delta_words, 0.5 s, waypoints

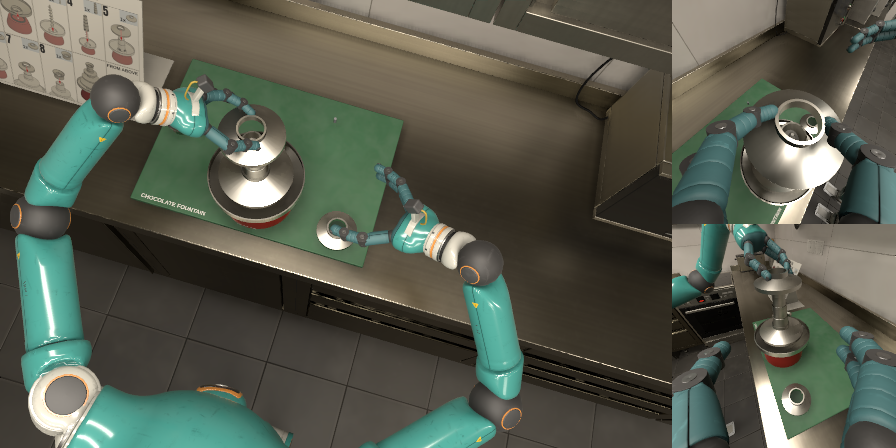R 116 916 360, -76 34 55, 59 0 81, 121, tips 0 -69 145, 12 69 147, -12 68 147. L -93 906 504, 80 58 19, 28 -7 -96, 66, tips 0 50 145, 12 -15 147, -12 -52 146. Base. Camera 2090, 7 94 33, 100 -8 0

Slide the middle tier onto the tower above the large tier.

R right 0 close 1t500500500i500500500m500500500 L left 2 down 67 near 1 tipaway 0 close 14t500488500i500509497m500510500
